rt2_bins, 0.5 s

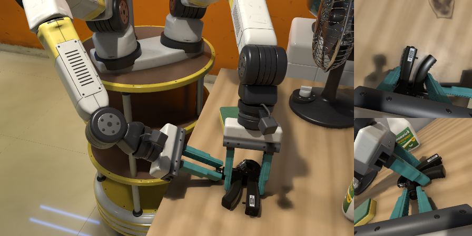R 734 -134 26, 39 80 -46, 73 -57 -38, 20. L 798 -102 21, 20 -16 -97, -61 -79 0, 60. Camera 1170 -463 551, -72 38 -58, 46 89 1

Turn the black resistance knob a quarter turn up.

0 125 130 129 91 83 133 255 128 128 128 128 128 128 138
